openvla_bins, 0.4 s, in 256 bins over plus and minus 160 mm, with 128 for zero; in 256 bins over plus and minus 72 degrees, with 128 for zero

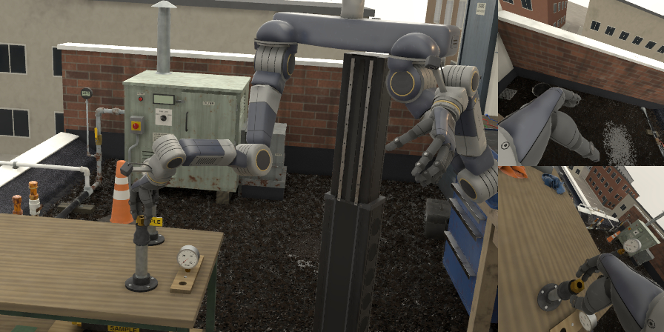R -286 138 1613, -6 96 27, -58 -25 77, 36, tips 15 21 125, 24 72 125, 6 72 125, -10 40 62, -22 40 57. L 316 -14 1221, -78 62 10, -26 -47 84, 96, tips 15 12 123, 21 -106 124, 4 -106 125, -13 -107 122, -28 -104 102. Base. Camera 803, 5 -96 -28

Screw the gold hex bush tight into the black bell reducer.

128 128 128 133 48 104 96 128 128 128 128 128 128 128 128 128 128 128 130 128 128 129 128 128 128 128 128 128 255 128 128 128 128 128 128 128 128 128 128 128 128 128 128 128 128 128 128
